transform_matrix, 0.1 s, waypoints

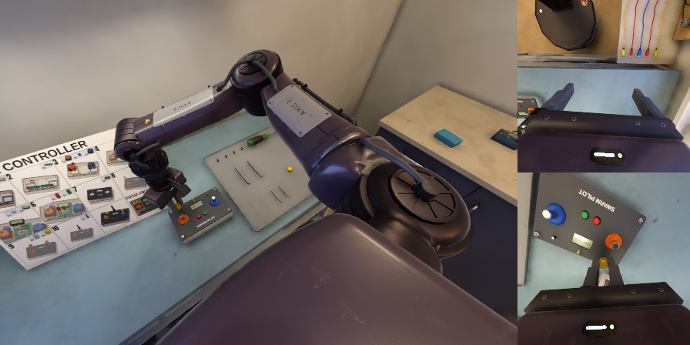R 524 -103 72, -1 0 -100, -33 94 1, 17. L 338 281 231, 0 0 -100, 24 97 0, 110. Base. Head -46 52. Camera 109 -51 653, 43 -45 -78, -72 -70 0
right matrix: -0.943 -0.332 -0.008 0.524 -0.332 0.943 0.004 -0.103 0.007 0.006 -1.000 0.072; gripper: 0.017
left matrix: -0.970 0.241 -0.004 0.338 0.241 0.970 -0.001 0.281 0.004 -0.001 -1.000 0.231; gripper: 0.110
base: 0.000 0.000 0.000
head: -0.800 0.900

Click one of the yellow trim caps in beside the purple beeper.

right matrix: -0.940 -0.340 -0.002 0.524 -0.340 0.940 0.000 -0.106 0.002 0.000 -1.000 0.070; gripper: 0.000
left matrix: -0.970 0.242 -0.003 0.337 0.242 0.970 0.001 0.279 0.003 0.000 -1.000 0.231
